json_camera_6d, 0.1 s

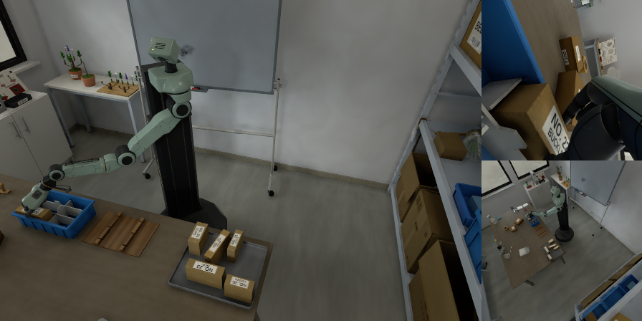R -1103 263 1602, -60 50 62, -29 59 -75, 35, tips 20 18 149, 20 91 150, 8 54 76, -14 52 67. Base. Camera 1334, 2 -79 -62
{"arm": {"position": [-1.103, 0.263, 1.602], "rotation": [0.749, 0.629, 0.210, -0.286, 0.592, -0.754], "gripper": 0.035, "thumb": [0.020, 0.018, 0.149], "index": [0.020, 0.091, 0.150], "middle": [0.008, 0.054, 0.076], "ring": [-0.014, 0.052, 0.067]}, "base": [0.000, 0.000, 0.000]}

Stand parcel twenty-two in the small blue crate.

{"arm": {"position": [-1.103, 0.264, 1.603], "rotation": [0.748, 0.629, 0.210, -0.285, 0.591, -0.755], "gripper": 0.019, "thumb": [0.020, 0.035, 0.147], "index": [0.022, 0.076, 0.148], "middle": [0.008, 0.053, 0.077], "ring": [-0.014, 0.051, 0.068]}, "base": [0.000, 0.000, 0.000]}
